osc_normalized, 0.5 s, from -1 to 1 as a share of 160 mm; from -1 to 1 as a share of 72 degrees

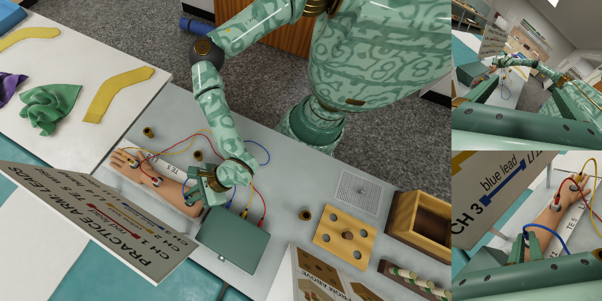R 588 -459 127, 38 -63 -68, -86 -50 -2, 11. L 496 118 417, -17 -98 -7, -89 12 44, 110. Base. Camera 656 -313 737, -36 -12 -93, -24 97 -3

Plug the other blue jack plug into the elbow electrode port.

[-0.003, -0.003, -0.048, 0.000, 0.000, 0.000, 1.00, 0.000, 0.000, 0.000, 0.000, 0.000, 0.000, -1.00, 0.000, 0.000, 0.000]
